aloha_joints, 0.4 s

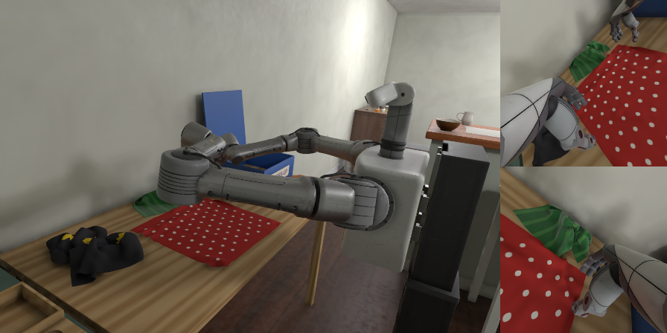R joints 78 46 -79 84 62 -65 63, 793 -180 858, -13 0 -99, 99 -3 -13, 62, tips 12 12 134, 25 90 136, 6 90 135, -11 91 132. L joints 85 58 -74 111 76 -74 59, 656 137 963, -22 6 -97, -94 27 22, 63, tips 12 -11 134, 25 -90 135, 7 -90 135, -11 -91 131. Torso joints 621. Base. Camera -34 971 1426, 46 -84 -31, -86 -50 7
[1.491, 1.005, -1.293, 1.943, 1.334, -1.284, 1.021, 0.60, 0.012, -0.011, 0.134, 0.025, -0.090, 0.135, 0.007, -0.090, 0.135, -0.011, -0.091, 0.131, 1.355, 0.799, -1.372, 1.459, 1.082, -1.126, 1.105, 0.60, 0.012, 0.012, 0.134, 0.025, 0.090, 0.136, 0.006, 0.090, 0.135, -0.011, 0.091, 0.132, 0.621, 0.000, 0.000, 0.000]

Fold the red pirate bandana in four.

[1.484, 1.011, -1.294, 1.919, 1.320, -1.281, 1.027, 0.60, 0.012, -0.011, 0.134, 0.025, -0.091, 0.135, 0.007, -0.090, 0.135, -0.011, -0.091, 0.131, 1.354, 0.799, -1.373, 1.460, 1.073, -1.125, 1.109, 0.60, 0.013, 0.011, 0.134, 0.025, 0.090, 0.136, 0.006, 0.090, 0.135, -0.011, 0.091, 0.132, 0.621, 0.000, 0.000, 0.000]
